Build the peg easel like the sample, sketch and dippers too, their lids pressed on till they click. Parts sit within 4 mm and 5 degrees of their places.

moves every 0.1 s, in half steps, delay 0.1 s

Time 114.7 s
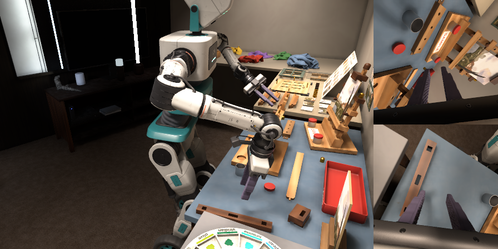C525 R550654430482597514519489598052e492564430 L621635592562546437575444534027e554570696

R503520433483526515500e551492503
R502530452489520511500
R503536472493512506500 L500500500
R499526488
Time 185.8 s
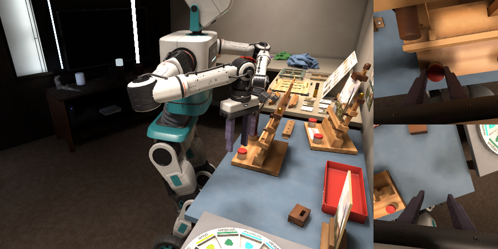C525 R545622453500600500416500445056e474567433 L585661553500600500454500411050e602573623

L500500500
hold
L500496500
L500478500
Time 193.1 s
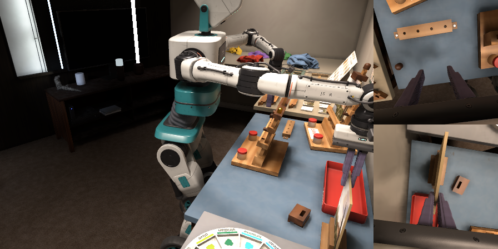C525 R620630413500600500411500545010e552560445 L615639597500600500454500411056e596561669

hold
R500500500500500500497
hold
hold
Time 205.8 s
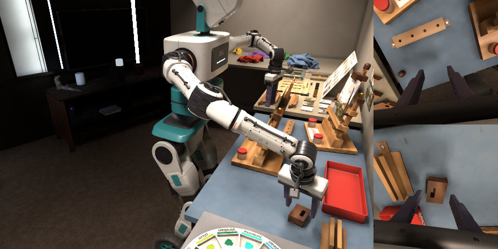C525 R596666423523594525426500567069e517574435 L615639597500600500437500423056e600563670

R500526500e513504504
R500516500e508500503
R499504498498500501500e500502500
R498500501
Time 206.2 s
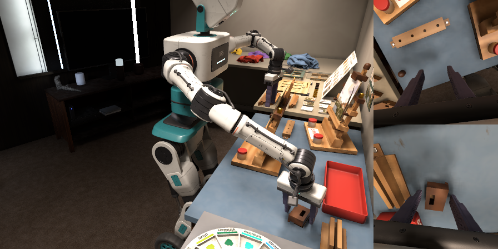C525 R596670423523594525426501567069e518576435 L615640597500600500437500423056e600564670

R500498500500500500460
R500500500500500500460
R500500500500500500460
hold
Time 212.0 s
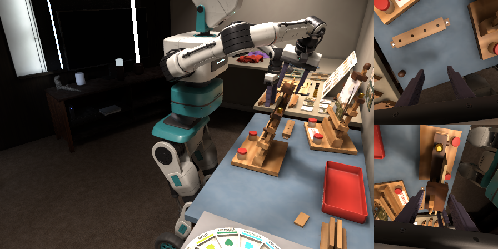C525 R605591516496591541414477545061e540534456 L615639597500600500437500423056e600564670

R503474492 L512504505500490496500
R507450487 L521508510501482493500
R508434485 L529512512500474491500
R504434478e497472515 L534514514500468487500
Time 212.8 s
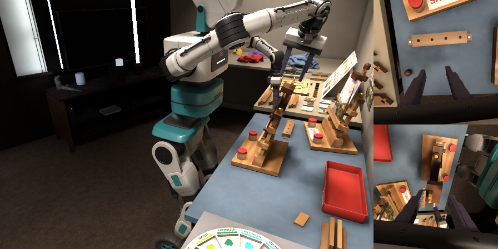C525 R600576504497593536413480545061e531528452 L627644602513599502468506405048e598565672

R427538432486500498500e425502453 L530514519501468488500
R425540432487498500500 L524514521503468487500
R428544433487498500500 L521514523502468486500
R431548434487498500500 L517514525500468487500
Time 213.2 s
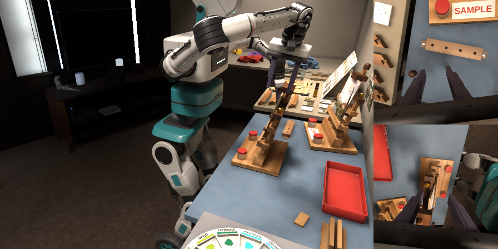C525 R583585489498597526413486547061e514531441 L633647606521597508494509401048e598566672

R432552436487498500500e431524470 L513514529500466487500
R433554440487498500500e431526474 L509514531500466487500
R436558440487498500500e432534476 L503514532501468488500
R438564440487498500500e434540480 L499514534501468488500
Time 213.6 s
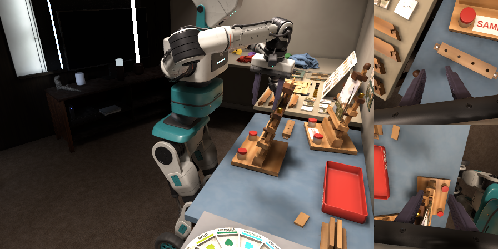C525 R568597475499599516412492547061e498538435 L635651613528595514520508402048e597567673

R440566443487498500500e433544482 L497514538500468487500
R441566445488500499500e434546489 L493514539500466487500
R441566445489500501500 L491514540501466488500
R442562447489498501500 L490514539503468487500
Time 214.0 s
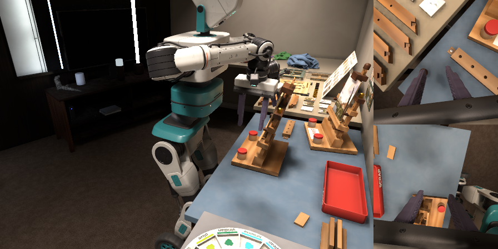C525 R555612462500600507412497547061e482549432 L634654621533592522545505411048e594569676

R451552456489498501500 L490514539503468487500
R466538468491500500500 L490516539501470488500
R483520484 L494526528500478491500
L497534515500486496500
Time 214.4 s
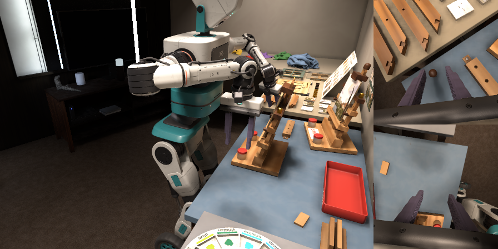C525 R545622453500600501411500546061e473556432 L632657629535589531565501424048e593570676

L498526505
hold
hold
hold
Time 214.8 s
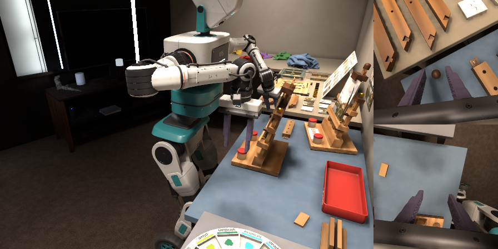C525 R545622453500600500411500546061e473556432 L632662631534588532568500427048e594571676

L498514501e508496494
L498530501
L500532500
L496530502
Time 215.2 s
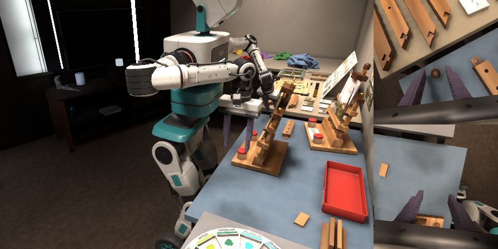C525 R545622453500600500411500546061e473556432 L632667631534588532568500427048e596571674

L499526498
L500524500
L500514500
hold
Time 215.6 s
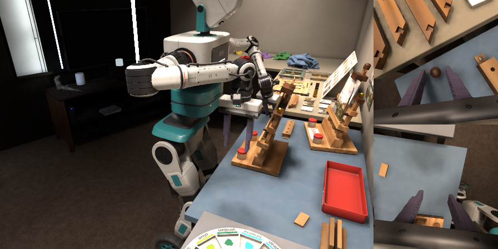C525 R545622453500600500411500546061e473556432 L632671631534588532568500427048e598572672

hold
L500500500500500500460
L500500500500500500460
L500500500500500500460
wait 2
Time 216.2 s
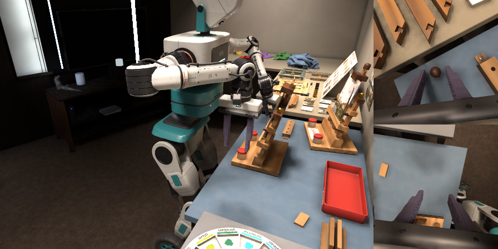C525 R545622453500600500411500546061e473556432 L631671631534588532568500426025e598572672

L500500500500500500474
L500494500
L501472497
L501448493500504500500
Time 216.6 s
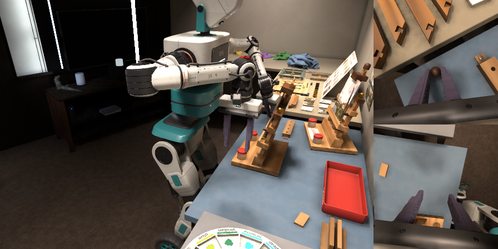C525 R545622453500600500411500546061e473556432 L631670631534588532568500427025e597572673

L501432479498510501500
L502426461499518503500
L503428440500526504500
L502432425500534504500
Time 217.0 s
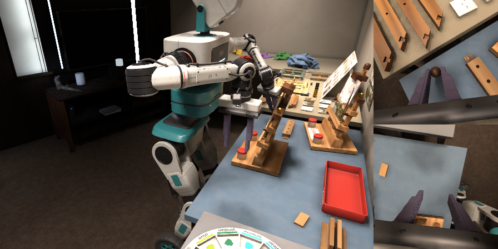C525 R545622453500600500411500546061e473556432 L632655624536589527560500420025e595569674

L502432420498536505500
L502432420496536506500e530478476
L502432420497536504500
L501432419497536504500
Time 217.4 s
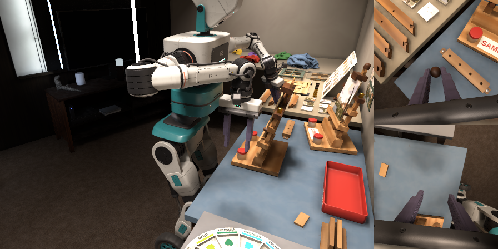C525 R545622453500600500411500546061e473556432 L632638604539591514532501405025e601565669

L501432419498536505500
L502432420498536505500
L502432420496536506500
L502432420496536506500
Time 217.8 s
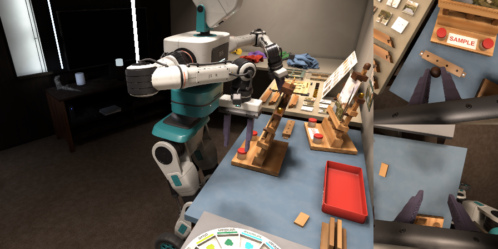C525 R545622453500600500411500546061e473556432 L632624589538592504508501400025e608559660

L500432420497536504500e525464456
L500432420497536504500e523464452
L497432419496536506500e520466452
L494434418496536506500
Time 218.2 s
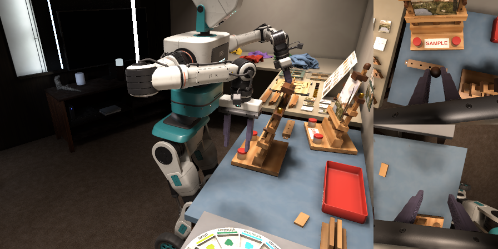C525 R545622453500600500411500546061e473556432 L632609571533594492480499402025e614551649

L490434418497536504500
L484434416497536504500
L479436414497534504500
L474440412496532504500
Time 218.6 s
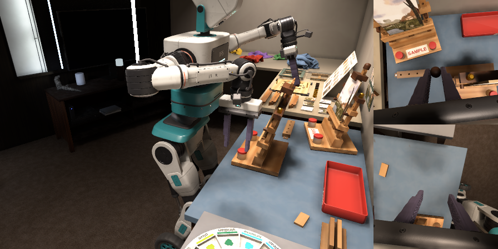C525 R545622453500600500411500546061e473556432 L629594552526595482454496411025e618545635

L469442413496532504500e505468430
L466444414497532504500e501468428
L461446414497532504500e498472425
L459450415497530504500e494474422
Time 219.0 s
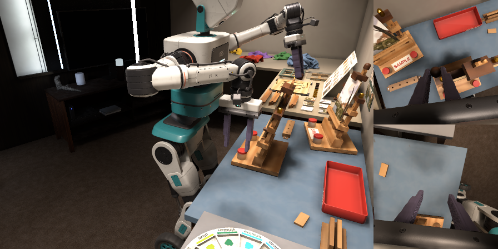C525 R545622453500600500411500546061e473556432 L621580530516595475432492428025e618538619

L458450416497530504500e490476422
L458456421497528504500e485480427
L467484443497520504500
L475514468496512502500
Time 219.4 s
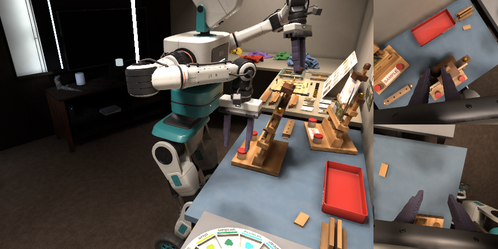C525 R545622453500600500411500546061e473556432 L613571515508596472419489442025e616534603

L487516488
L497506499500502500500
hold
hold
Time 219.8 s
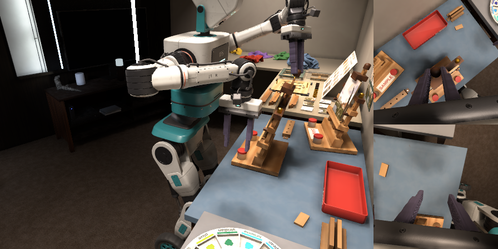C525 R545622453500600500411500546061e473556432 L610574512506595470417488445025e616535602

L499508503
L498516505501500502500
L497518504
L496518502501500502500
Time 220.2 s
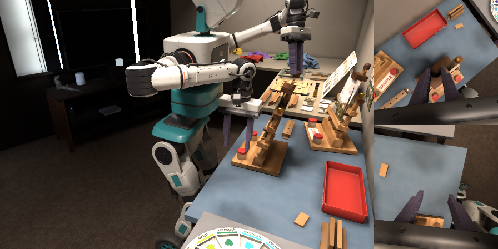C525 R545622453500600500411500546061e473556432 L610576513506595471417488445025e617537603

L495518503503500501500
L496518504504500503500
L496520504
L494522505
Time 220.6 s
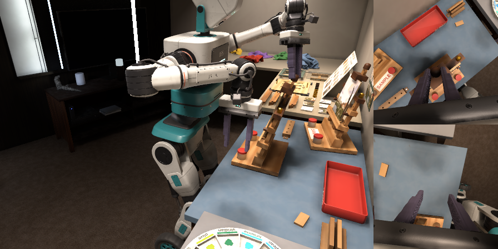C525 R545622453500600500411500546061e473556432 L609579513505596472417488445025e617538603

L493524504
hold
hold
hold
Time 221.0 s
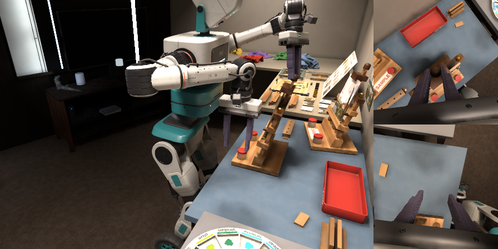C525 R545622453500600500411500546061e473556432 L609579513505595471418488445025e617538604

L499512503
L501504502505502502515
hold
hold
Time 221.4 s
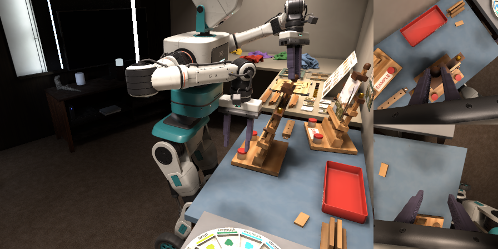C525 R545622453500600500411500546061e473556432 L609580514505596472417488445033e617538603

hold
L502496499
L505478497
L507460496
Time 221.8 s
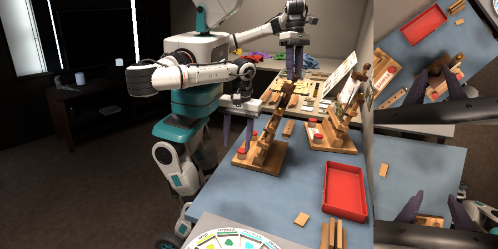C525 R545622453500600500411500546061e473556432 L609579514504596473417488445040e617537602

L507464496504500503500
L504478496510500506500
L501492497513502509500
L500500500513502509500
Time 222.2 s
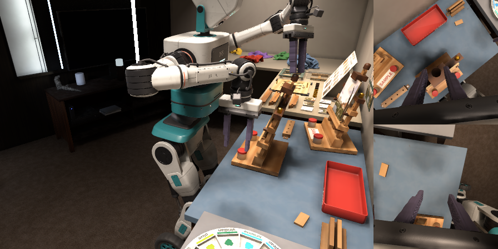C525 R545622453500600500411500546061e473556432 L610573513501597478417488445040e614535597

L500504500513502509500e488490472
L500504500516502510500
L500502500516502510500
L500502500514502511500
